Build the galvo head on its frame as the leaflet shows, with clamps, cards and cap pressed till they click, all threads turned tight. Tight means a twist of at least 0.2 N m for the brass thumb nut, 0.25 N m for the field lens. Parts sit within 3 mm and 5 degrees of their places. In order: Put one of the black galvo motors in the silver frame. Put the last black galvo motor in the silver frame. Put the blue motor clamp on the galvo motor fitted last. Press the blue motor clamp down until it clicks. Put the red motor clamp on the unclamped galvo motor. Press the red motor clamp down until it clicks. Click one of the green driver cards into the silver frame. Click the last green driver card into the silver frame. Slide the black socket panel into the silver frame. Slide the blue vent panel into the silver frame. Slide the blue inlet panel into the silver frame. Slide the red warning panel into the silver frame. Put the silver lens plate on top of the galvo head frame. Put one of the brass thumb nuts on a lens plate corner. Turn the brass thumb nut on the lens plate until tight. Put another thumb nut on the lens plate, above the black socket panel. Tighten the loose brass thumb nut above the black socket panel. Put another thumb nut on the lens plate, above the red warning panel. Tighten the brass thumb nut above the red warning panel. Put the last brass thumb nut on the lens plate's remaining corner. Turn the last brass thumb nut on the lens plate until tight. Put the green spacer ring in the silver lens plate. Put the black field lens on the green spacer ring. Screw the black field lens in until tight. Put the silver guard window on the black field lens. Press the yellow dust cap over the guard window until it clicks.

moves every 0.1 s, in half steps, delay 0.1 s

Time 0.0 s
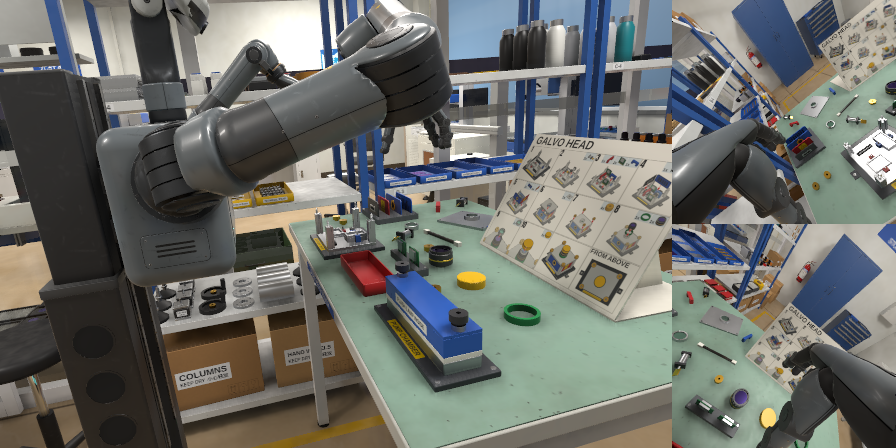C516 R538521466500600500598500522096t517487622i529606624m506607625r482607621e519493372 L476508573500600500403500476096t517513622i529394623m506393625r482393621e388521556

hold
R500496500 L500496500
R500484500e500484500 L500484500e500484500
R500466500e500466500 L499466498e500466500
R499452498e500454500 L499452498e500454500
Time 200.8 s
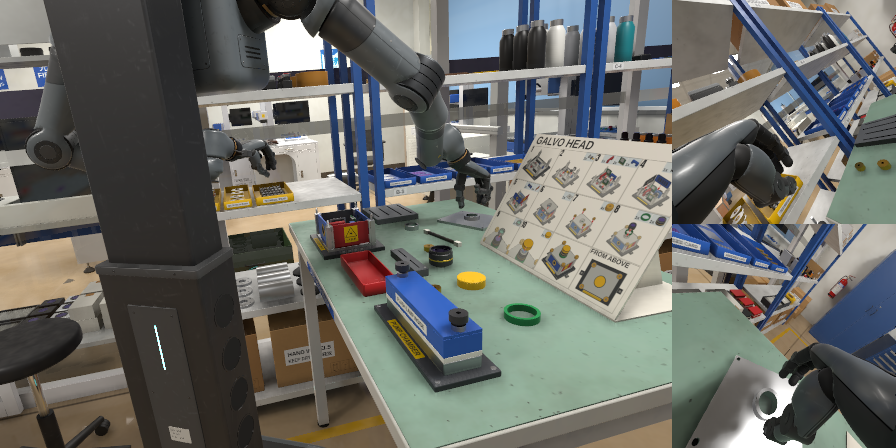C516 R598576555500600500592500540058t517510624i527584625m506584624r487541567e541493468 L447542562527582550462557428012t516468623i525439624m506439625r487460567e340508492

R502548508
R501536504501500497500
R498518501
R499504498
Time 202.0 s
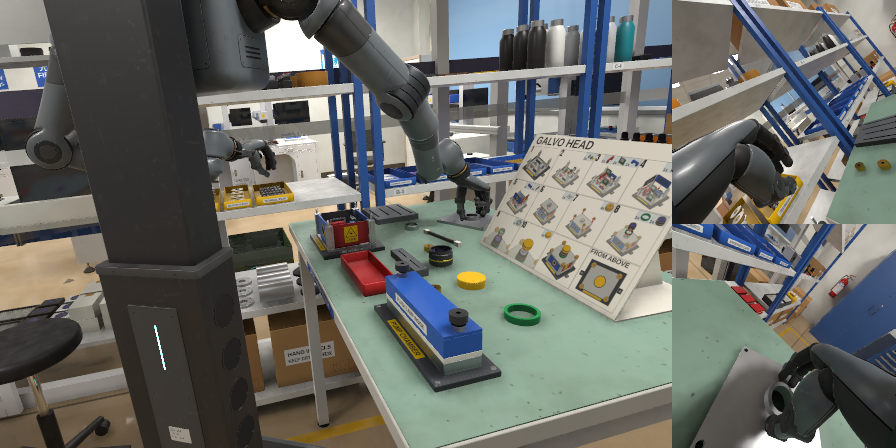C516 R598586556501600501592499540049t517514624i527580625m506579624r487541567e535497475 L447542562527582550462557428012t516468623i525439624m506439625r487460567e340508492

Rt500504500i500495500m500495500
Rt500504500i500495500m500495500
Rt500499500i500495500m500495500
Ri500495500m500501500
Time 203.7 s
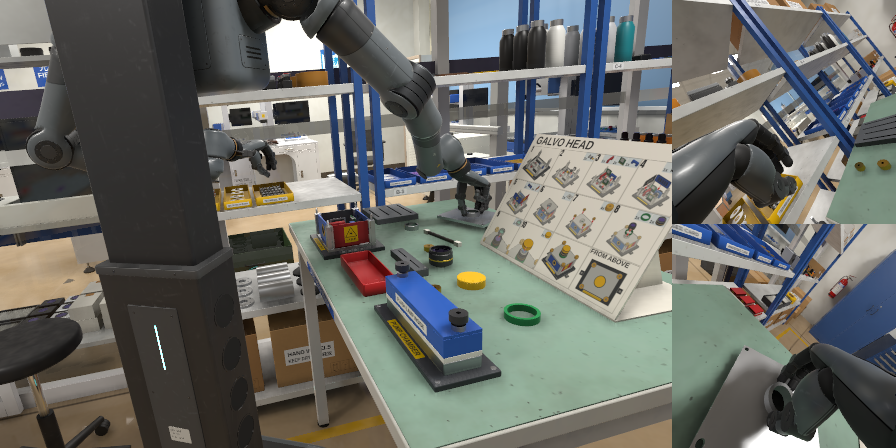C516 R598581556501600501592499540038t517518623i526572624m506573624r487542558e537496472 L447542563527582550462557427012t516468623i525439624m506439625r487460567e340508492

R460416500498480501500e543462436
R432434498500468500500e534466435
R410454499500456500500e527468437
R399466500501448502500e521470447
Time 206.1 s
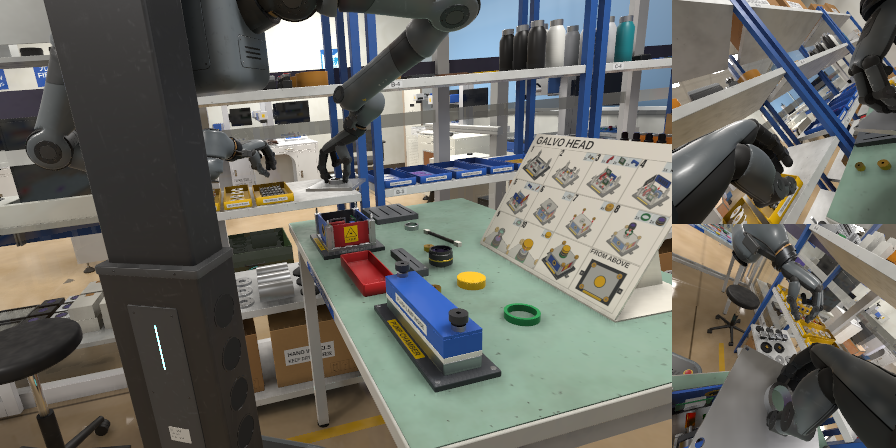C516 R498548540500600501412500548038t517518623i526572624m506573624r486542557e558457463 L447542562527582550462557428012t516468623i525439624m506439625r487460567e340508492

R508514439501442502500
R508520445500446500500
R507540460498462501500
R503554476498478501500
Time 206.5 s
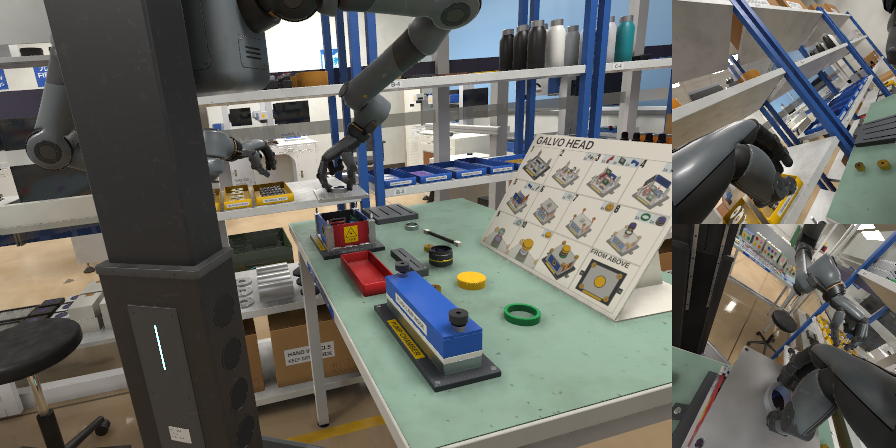C516 R499553528500600501400499509038t517518623i526572624m506573624r486542557e558456462 L447542562527582550462557428012t516468623i525439624m506439625r487460567e340508492

R501540489
R499512498500498500500
R501498502
hold
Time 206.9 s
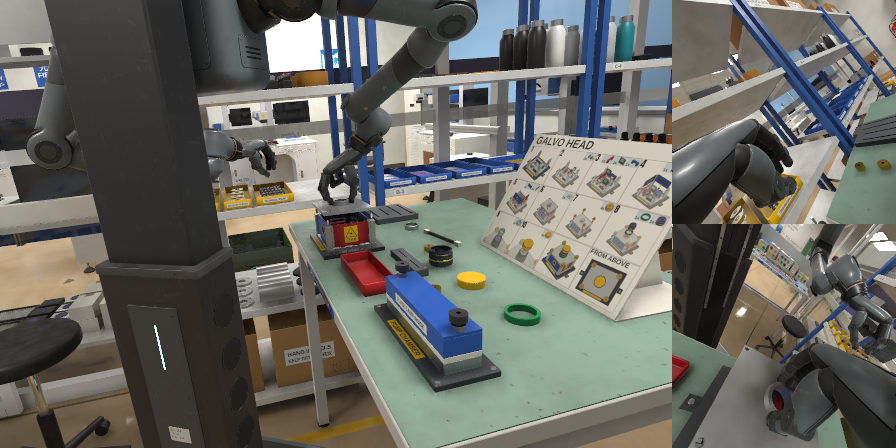C516 R500560526499600501400499503038t517518623i526572624m506573624r486542557e557461464 L447542562527582550462557427012t516468623i525439624m506439625r487460567e340508492

R500498500
R501506504503500497500
R502516506507500496500
R501520504e498506507
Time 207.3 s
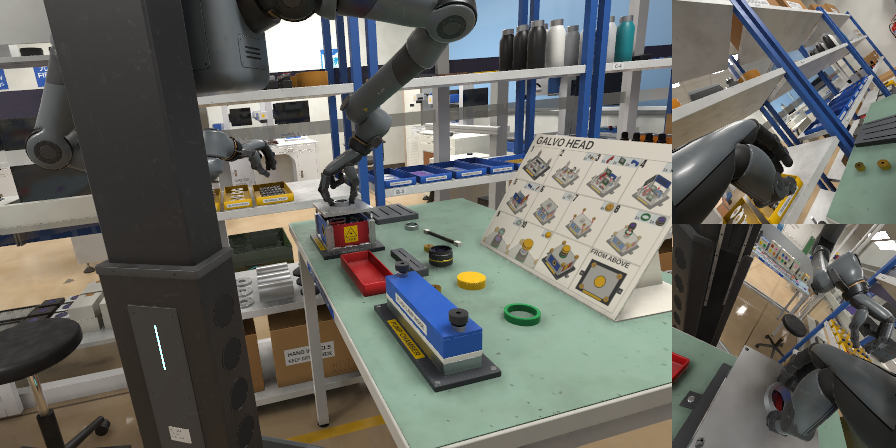C516 R500561527500600502400500503038t517518623i526572624m506573624r486542557e557461464 L447542562527582550462557428012t516468623i525439624m506439625r487460567e340508492

R502516499
R500508500
hold
hold
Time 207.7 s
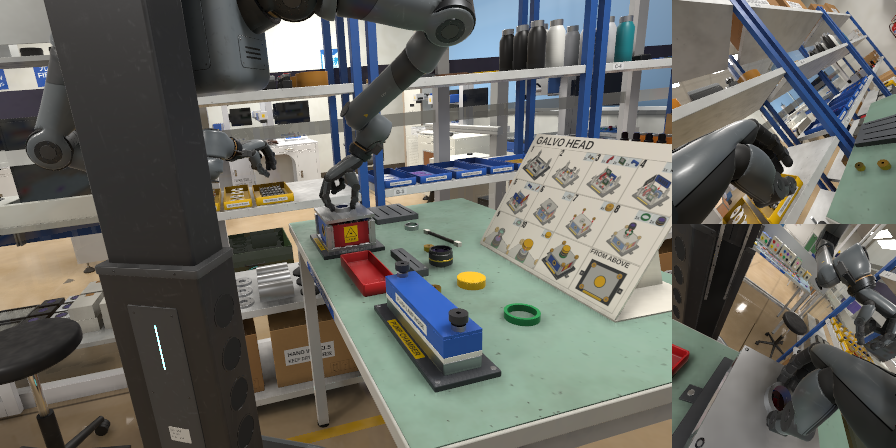C516 R500564527501600504400501503038t517518623i526572624m506573624r486542557e556463465 L447542562527582550462557428012t516468623i525439624m506439625r487460567e340508492

hold
Rt500517497i500492499m500491497
hold
R500502500
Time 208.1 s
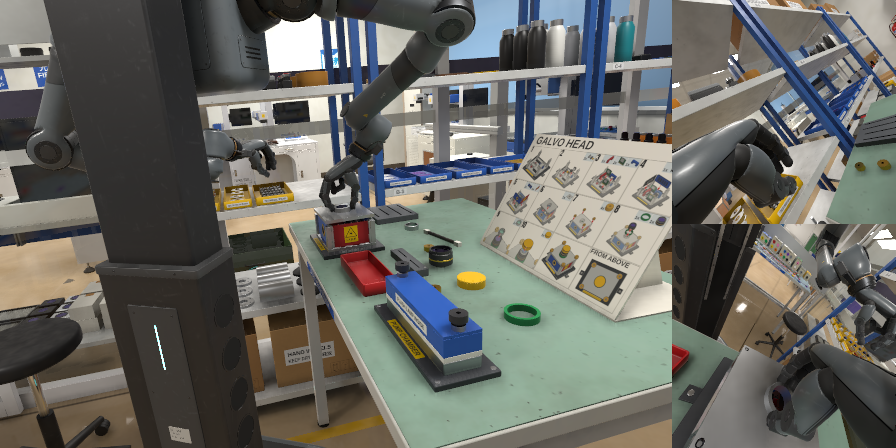C516 R500564527501600504400501503038t517518623i526572624m506573624r486542557e556463465 L447542562527582550462557428012t516468623i525439624m506439625r487460567e340508492

R500506500
R500508500
R500508500
hold
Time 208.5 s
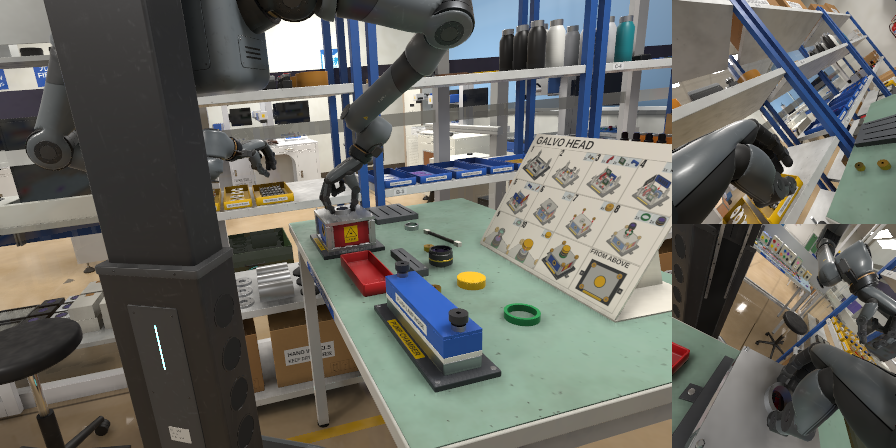C516 R500566527501600504400501503038t516518624i526572625m506573624r486542557e556464465 L447542562527582550462557428012t516468623i525439624m506439625r487460567e340508492

R500500500
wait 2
R500500500t501509499i500496500m500495499
R500498500t500499500i500499500m500499500
Ri500501500m500501500
R500496500t500499500i500502500m500502500
R500490500t500499500i500503500m500502500
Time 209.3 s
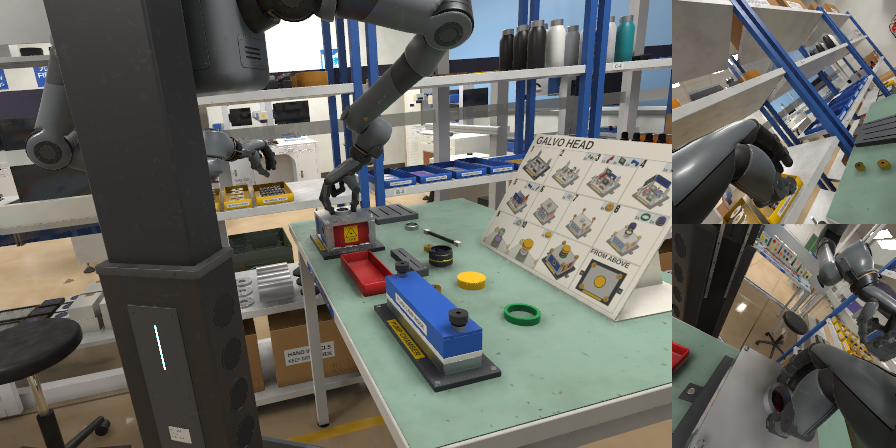C516 R500566527501600504400501503041t516516624i526573625m506574625r486542557e556464465 L447542562527582550462557428012t516468623i525439624m506439625r487460567e340508492

R500480500t500498500i500503500m500503500
R500466500t500494500i501507500m500507500r500499504
R499458498t500495500r500499505
R500472500t500497500r500499505
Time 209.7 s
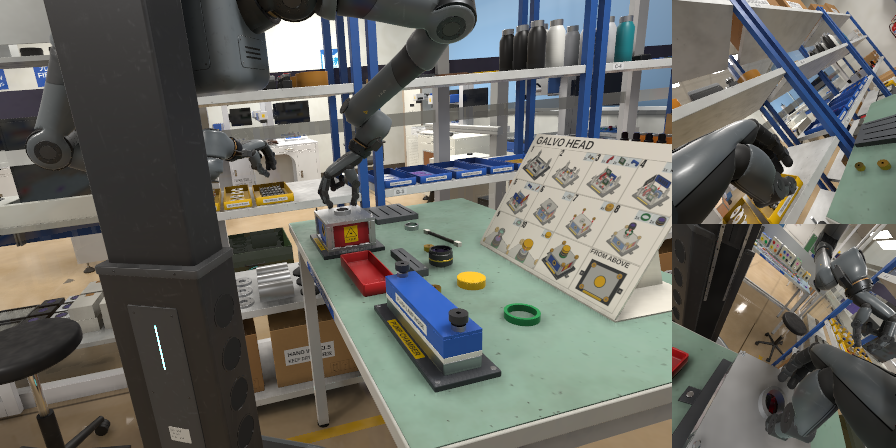C516 R500561527501600504400501503050t516513624i526579625m506579625r487542559e557462464 L447542562527582550462557428012t516468623i525439624m506439625r487460567e340508492

R500490500r500499505
Rr500499505
R500500500
Rt501504500i500497500m500497500
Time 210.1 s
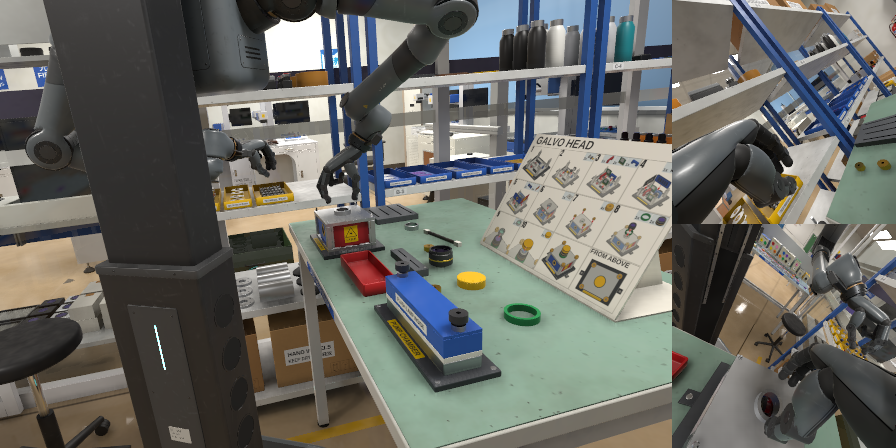C516 R500558527501600504400501503054t516511624i527581625m506582625r487540565e557460463 L447542562527582550462557428012t516468623i525439624m506439625r487460567e340508492

R499498509500506500500t501505500i500495500m500495500
R497496524500514500500m500495500
R495492545498526501500t500504500i500496500m500496500
R495488564498538501500i500498500m500499500
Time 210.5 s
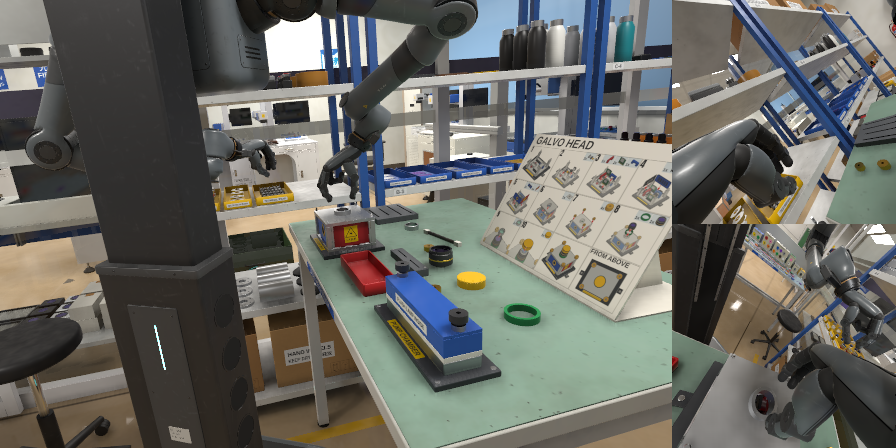C516 R500558529501600504400501508046t517515624i526577625m506578625r487540566e557460464 L447542562527582550462557428012t516468623i525439624m506439625r487460567e340508492

R494486581498548501500t500508499i500496499m500496499r500500499e494506529
R492488588498552501500t500501500i500499500m500499500r500500501e492508536
R491498586498552501500t500501500
R491506586498552501500t500498500r500500501
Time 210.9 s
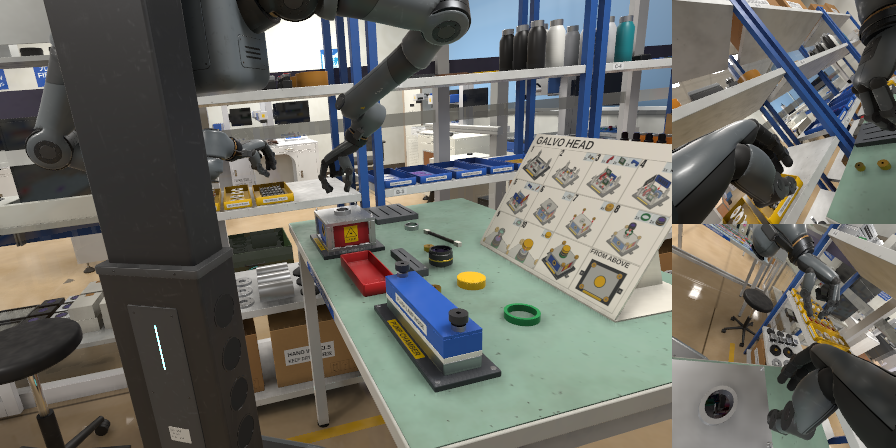C516 R498556548501600501410501544038t517520623i526574625m506575624r487540566e556462470 L447542562527582550462557428012t516468623i525439624m506439625r487460567e340508492

R492516584500552500500
R492526582502552499500
R491538580502550499500
R492548582502550499500
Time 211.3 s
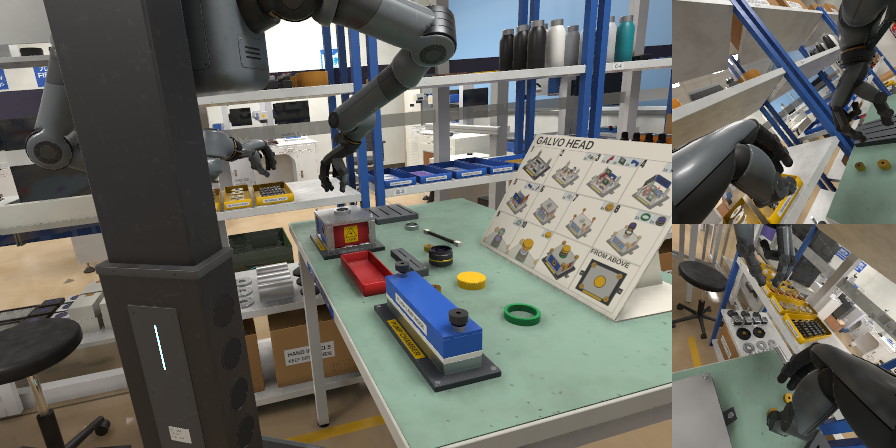C516 R497559563501600499430501571040t517519623i526575625m506575625r487540567e551471477 L447542562527582550462557428012t516468623i525439624m506439625r487460567e340508492

R493556580502548499500
R493562578502548499500
R494564575502546499500
R495562564501542497500
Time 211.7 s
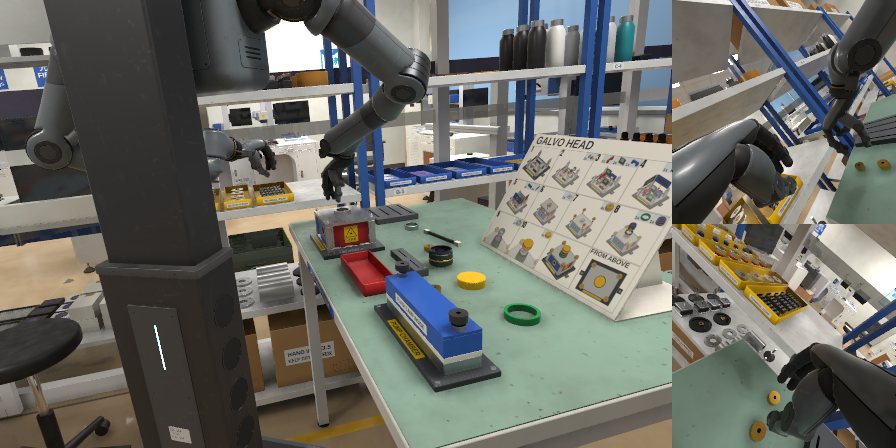C516 R495571583499600499463501593040t517519623i526575625m506575625r487540567e539488483 L447542562527582550462557428012t516468623i525439624m506439625r487460567e340508492

R497540539501526497500
R500516513
hold
hold
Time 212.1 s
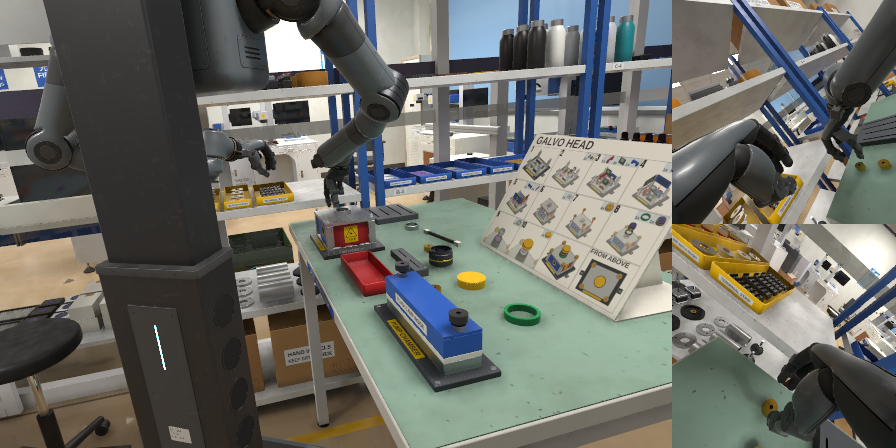C516 R494578590500600499477501597040t517519623i526575625m506575625r487540567e528497487 L447542562527582550462557427012t516468623i525439624m506439625r487460567e340508492

hold
hold
R501518502502500499500
R503534503
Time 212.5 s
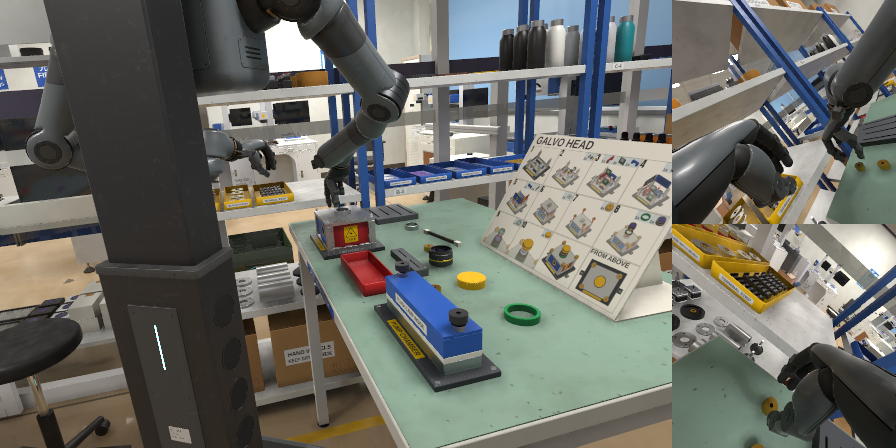C516 R494578590500600500477500597040t517519623i526575625m506575625r487540567e528498487 L447542562527582550462557428012t516468623i525439624m506439625r487460567e340508492

R503542501
R503536501
R502528499
R500518500
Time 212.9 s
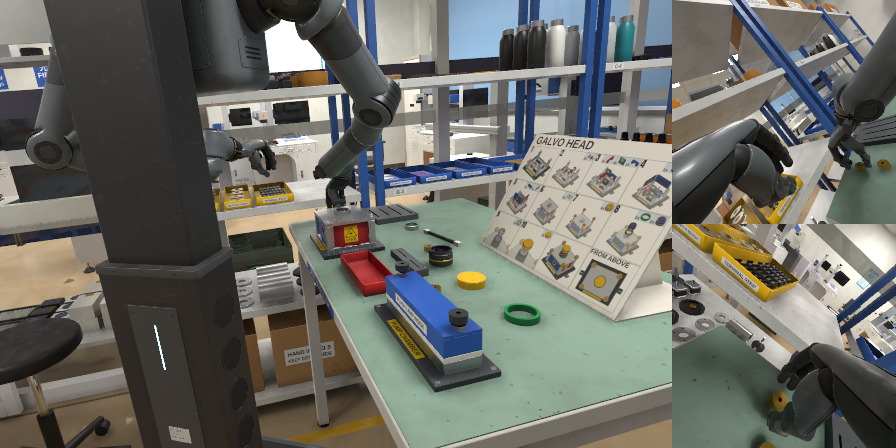C516 R495586590500600501477500597040t517519623i526575625m506575625r487540567e523500488 L447542562527582550462557428012t516468623i525439624m506439625r487460567e340508492

R500510500
hold
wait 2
Rt500505500i499494500m500495500
hold
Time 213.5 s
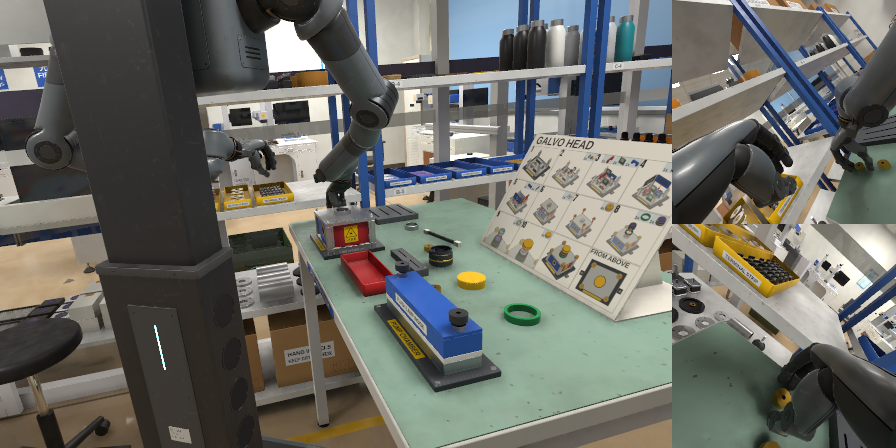C516 R495588590500600501477499597040t517519623i526575625m506575625r487540567e522501489 L447542562527582550462557428012t516468623i525439624m506439625r487460567e340508492

Ri499494500m500495500
Rt500504500i499494500m500495500
Ri499494500m500495500
Rt500503500i499494500m500495500
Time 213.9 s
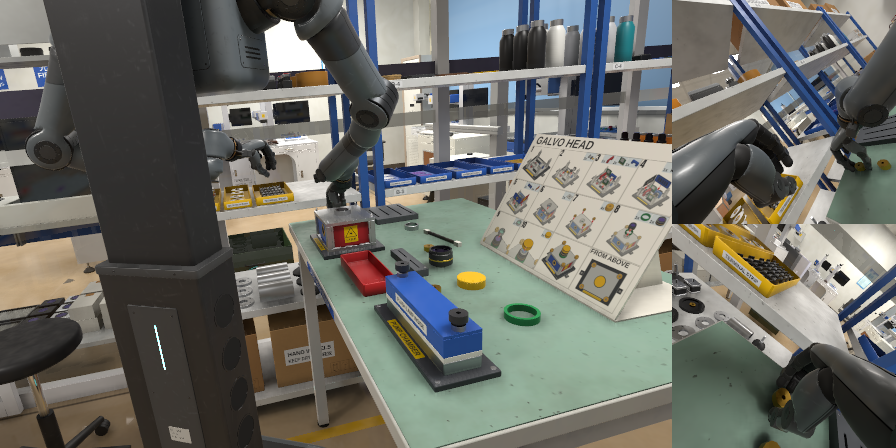C516 R495588590500600501477499597028t517524623i525568625m506569625r487540567e522501489 L447542562527582550462557428012t516468623i525439624m506439625r487460567e340508492

Rt500504500i499494500m500495500
Rt500504500i499494500m500495500
Rt500499500i500498499m500495500
Rt500501500i500497499m500499500
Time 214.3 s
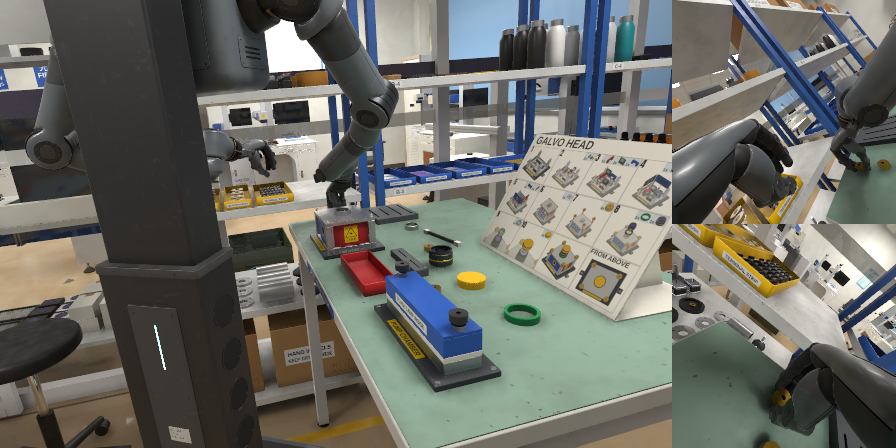C516 R495588590500600501477499597019t517526624i525562626m506563625r487540567e522501489 L447542562527582550462557428012t516468623i525439624m506439625r487460567e340508492

Rt501508498i500495498m500498498r500500499
Rt501516496i499492498m500496497r500500497
Rt502520495i499490497m500493497
Rt502518495r500500497
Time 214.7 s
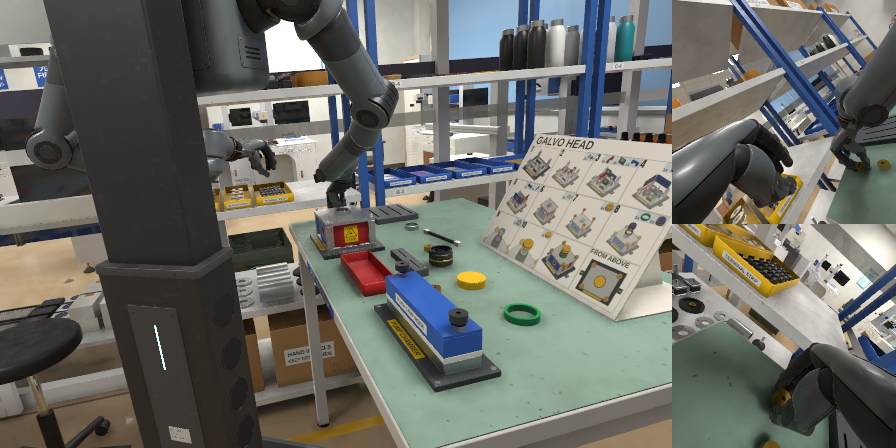C516 R495588590500600501477499597018t517527623i525560625m506562624r487540566e522501489 L447542562527582550462557428012t516468623i525439624m506439625r487460567e340508492

Rr500500497
Rm500492497r500500497
Rr500500497
hold
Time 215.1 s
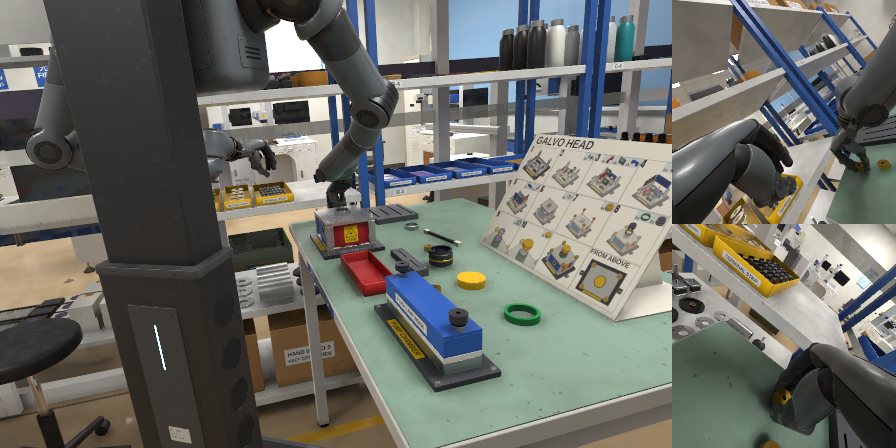C516 R495588590500600501477499597016t516528623i525560625m506562624r487540563e522501489 L447542562527582550462557428012t516468623i525439624m506439625r487460567e340508492

Rr500500497
R500492500
R500480500
R500460500r500501498
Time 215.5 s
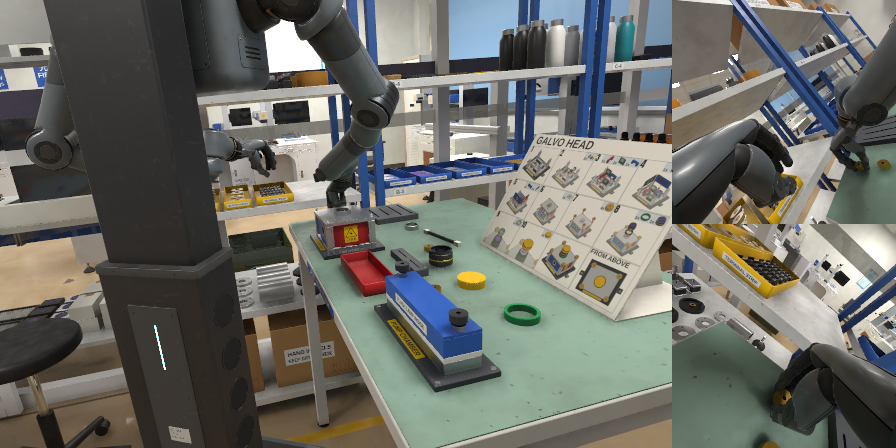C516 R495587590500600501477499597016t517528623i525560625m506562624r487540559e522501489 L447542562527582550462557428012t516468623i525439624m506439625r487460567e340508492

R498434501
R501410502
R500398500r500502499e550462491
R502390499e549456495
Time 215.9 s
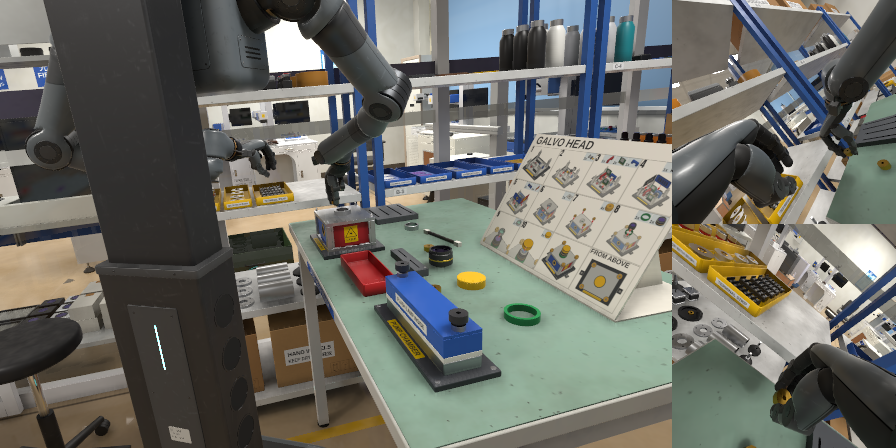C516 R495572591500600501477499597016t517528623i525560625m506562624r487541557e529497486 L447542562527582550462557428012t516468623i525439624m506439625r487460567e340508492

R500392500e541458498
R501390502e537458499
R500392500e534456502
R501392502e530454503
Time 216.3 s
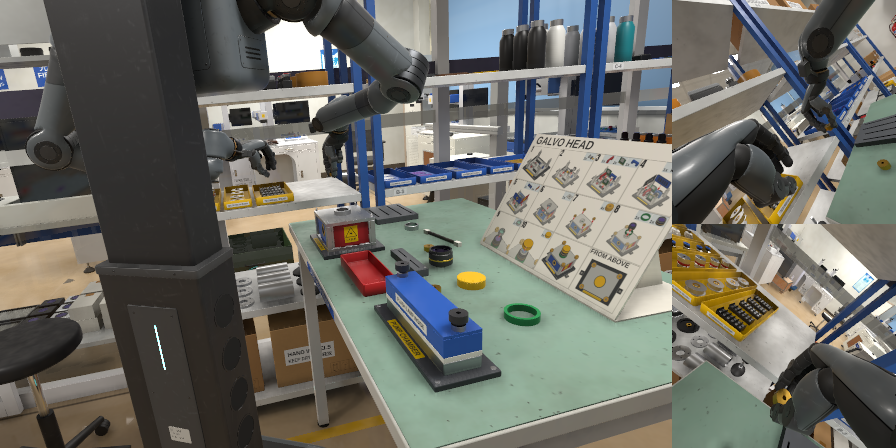C516 R495548590500600501477499597016t517528623i525560625m506562624r486543556e538488485 L447542562527582550462557428012t516468623i525439624m506439625r487460567e340509492

R501390502e525456507
R500394500e523456507
R501398497500498500500e521454508
R503422491500488500500
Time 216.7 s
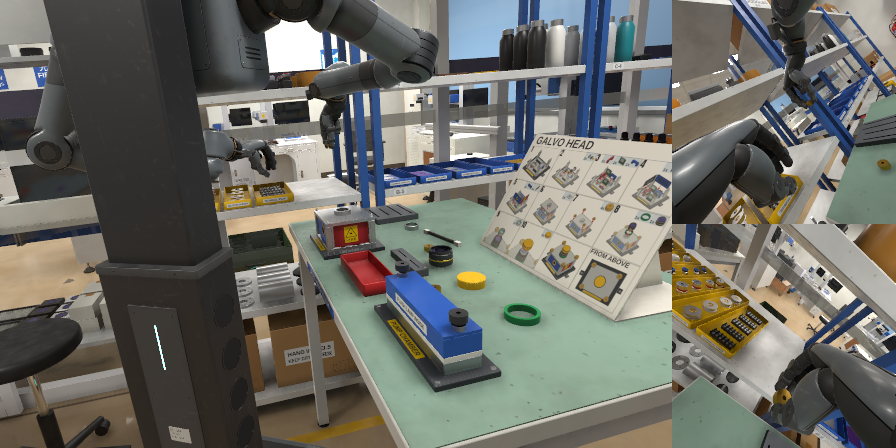C516 R495528590500600501477499597016t517528623i525560625m506562624r486543556e544479486 L447542562527582550462557428012t516468623i525439624m506439625r487460567e340509492

R508456479500474500500
R513494469498460501500
R517524459498448501500
R517540453499442503500
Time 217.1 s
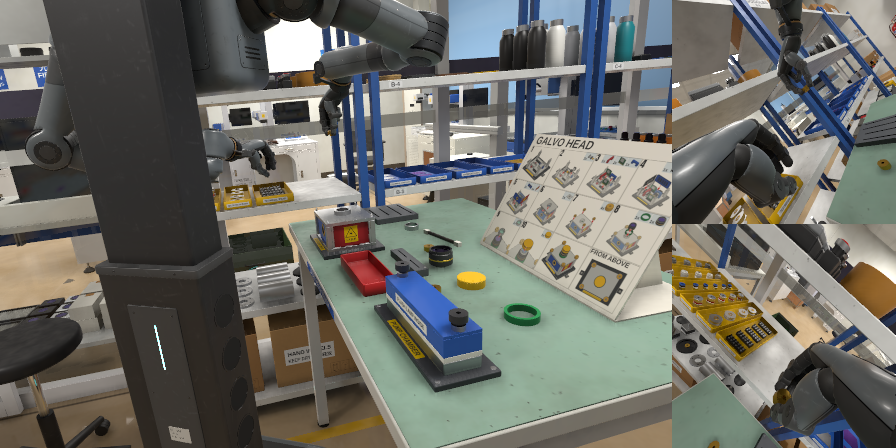C516 R497518585500600501456500590016t517528623i525560625m506562624r486543556e549471484 L447542562527582550462557428012t516468623i525439624m506439625r487460567e340509492

R516546451501442502500
R517544453500442500500
R517544453500440500500
R516544451498440501500
